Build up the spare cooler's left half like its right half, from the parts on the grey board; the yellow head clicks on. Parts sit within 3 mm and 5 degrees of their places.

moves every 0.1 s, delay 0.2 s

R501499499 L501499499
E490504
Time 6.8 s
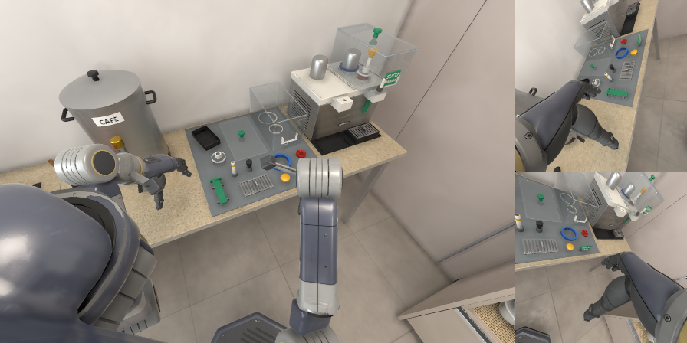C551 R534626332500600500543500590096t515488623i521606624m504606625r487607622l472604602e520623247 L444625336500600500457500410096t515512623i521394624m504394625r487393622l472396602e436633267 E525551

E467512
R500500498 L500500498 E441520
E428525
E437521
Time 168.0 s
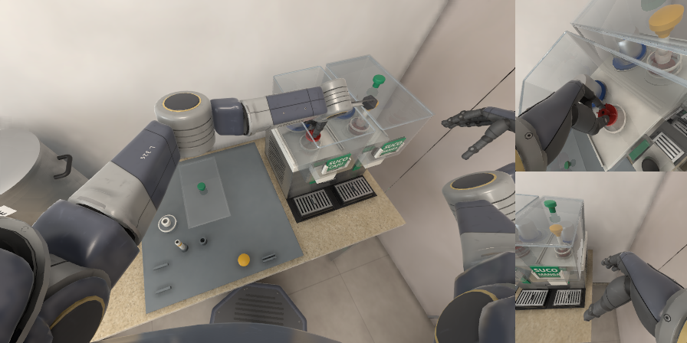C557 R636618349450587502504500600096t515488623i521606624m504606625r487607622l472604602e597591288 L545633371505600497503496400003t515467623i516442625m506455563r490457556l478458551e468574320 E506557

L497505499t506468485
L497505499
L498504499
L499504499
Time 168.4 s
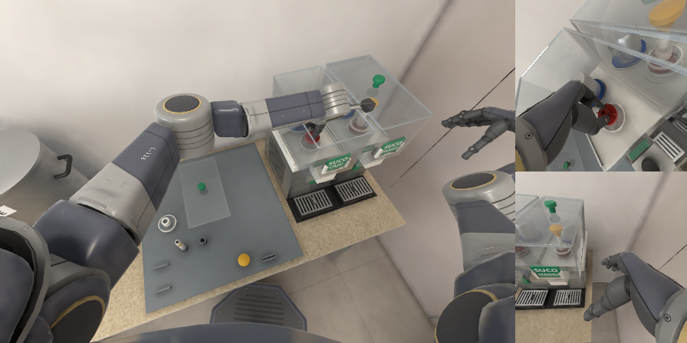C557 R636618349450587502504500600096t515488623i521606624m504606625r487607622l472604602e597591288 L544635371505600497503496400003t516467624i516442625m506455563r490457556l478458551e467575320 E506557

L499506498
L499508498
L499510499t503468485
L498512499
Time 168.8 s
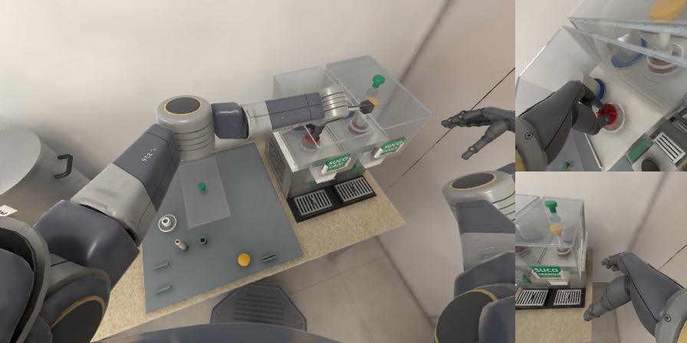C557 R636618349450587502504500600096t515488623i521606624m504606625r487607622l472604602e597591289 L545636371505600497503497400003t517467624i516442625m506455563r490457556l478458551e468575320 E506557

L497513498
L497514498
L497515499
L497515498
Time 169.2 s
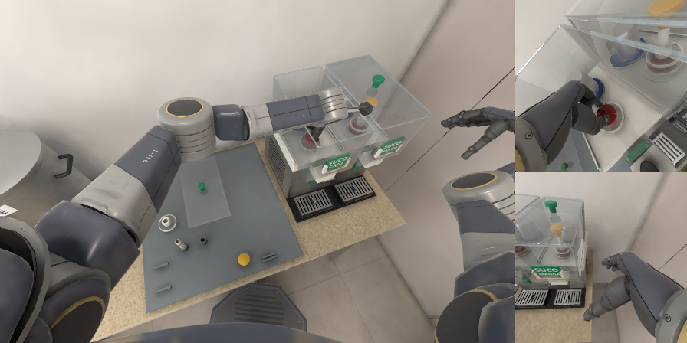C557 R636618349450587502504500600096t515488623i521606624m504606625r487607622l472604602e597591289 L545638372505600497503497400003t518467624i516442625m506455563r490457556l478458551e468576320 E506557

L497517498
L498518499
L498518499
L499518498
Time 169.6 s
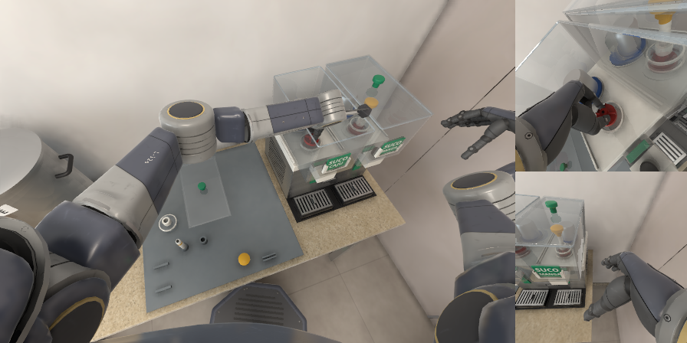C557 R636618350450587502504500600096t515488623i521606624m504606625r487607622l472604602e597591289 L545640372505600498503497400003t517467624i516442625m506455563r490457556l478458551e469577320 E506557

L499516498
L499514498
hold
L499513498
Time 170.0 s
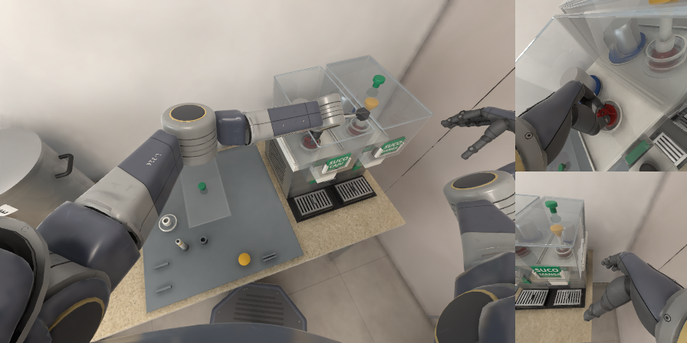C557 R637618350450587502504500600096t515488623i521606624m504606625r487607622l472604602e598591289 L545642372505600498503498400004t517468624i516443625m506455563r490457556l478458551e469579320 E506557

hold
L499513498
hold
L499511498
L499509498
L499505498499500500500e500498500
L499501499t501477492i504521491
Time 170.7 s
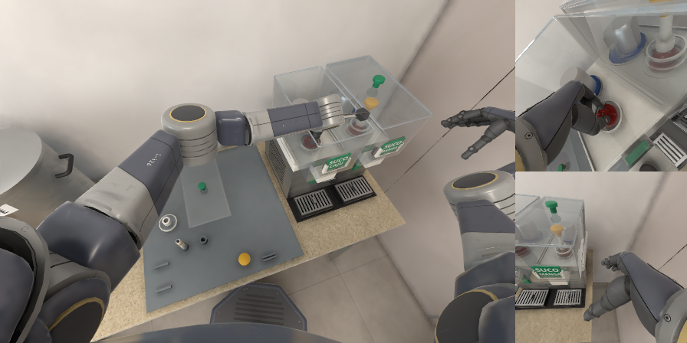C557 R637618350450587502504500600096t515488623i521606624m504606625r487607622l472604602e598591289 L545642372506600498503498400004t517468624i516443625m506455563r490457556l478458551e469579320 E506557

L499498499500500500500t500495499i501505499
L499496498t500501500i500499500
L499495498t500502500i500498500
Lt500503499i500497499
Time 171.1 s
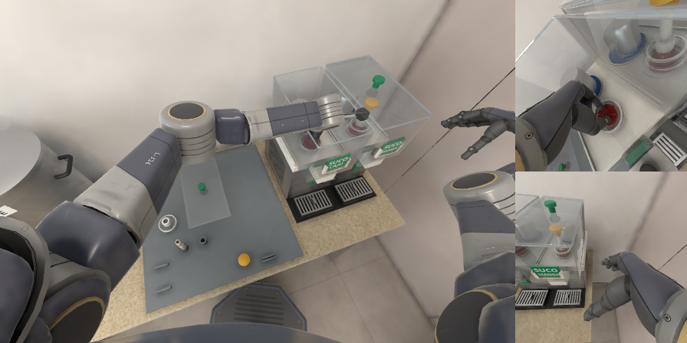C557 R636619349450587502504500600096t515488623i521606624m504606625r487607622l472604602e597591288 L544642371506600498503497400005t517469624i516443625m506455563r490457556l478458551e468578319 E506557

L499497498t500504499i500495499m500500501r500501501l500500501
L499496499t499507500i499489500m500502504r500502504l500501504
L499490499t499505501i499491501m500501503l500501503
L498481499t499502501m500501507r500501506l501502505
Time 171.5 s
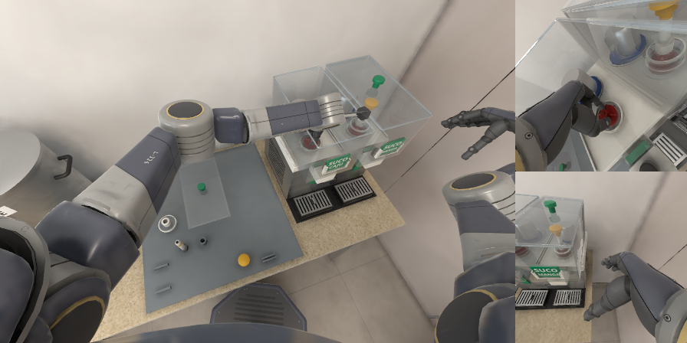C557 R636618349450587502504500600096t515488623i521606624m504606625r487607622l472604602e597591288 L544641371506600498503498400011t517473624i516439625m506455563r490457556l478458551e468577319 E506557

L498468499r500501505l500500503
L498458499m500500503r500501504l500500503e497480504
L498454499m500500502l500500502e499477504
L498457498m500500502r500500502l501501502e501478503
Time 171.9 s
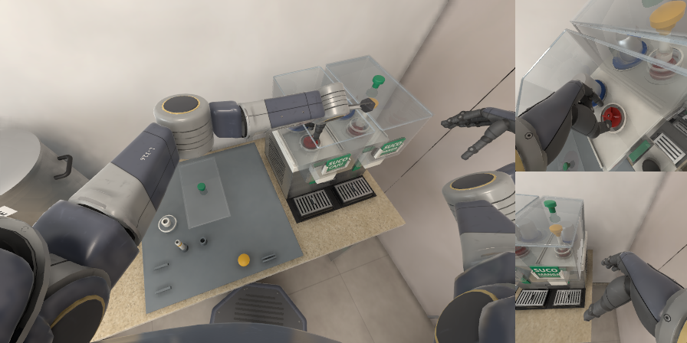C557 R636619349450587502504500600096t515488623i521606624m504606625r487607622l472604602e597591288 L545632371506600498503498400019t516477624i515430626m506457570r490460563l478460557e467574320 E506557

L499468498l501501502
L499481499m500500502
L499492499m500499502
hold
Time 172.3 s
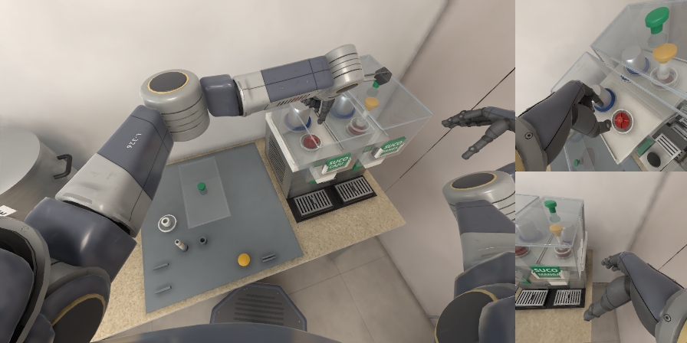C557 R636618349450587502504500600096t515488623i521606624m504606625r487607622l472604602e597591288 L544614371506600498503498400018t515477624i515430626m506457572r490460565l479461559e466564322 E506557

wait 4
L498500498
hold
hold
L498499499
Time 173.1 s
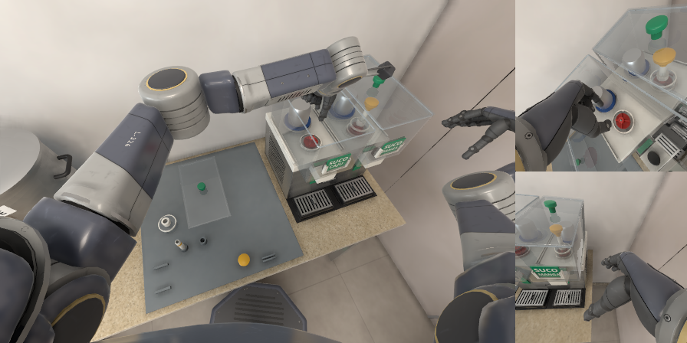C557 R636618349450587502504500600096t515488623i521606624m504606625r487607622l472604602e597591288 L544613371506600498503498400019t515477624i515430626m506456574r490460566l479461560e466564322 E506557

Lt499502501i500497501m500500502
Lt499511502i501487502m499499516
Lt500523501i502476501m498481539
Lt500529498i505472498m499458546
Lt500524497i504479497m499447532
Lt500514497i506489497m502456511
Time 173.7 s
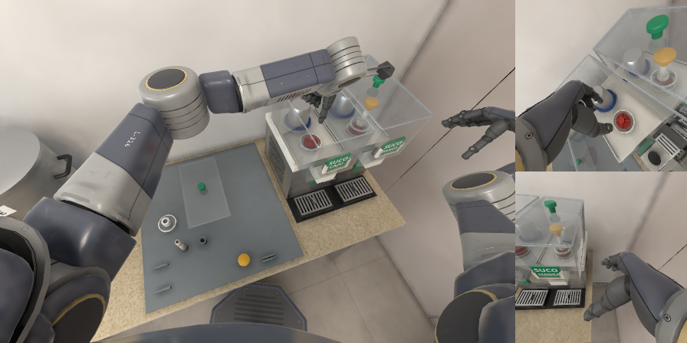C557 R636618349450587502504500600096t515488623i521606624m504606625r487607622l472604602e597591288 L544613371505600498503497400038t515488626i516415628m505454594r490460566l479461560e466564322 E506557

Lm502475501
hold
hold
hold
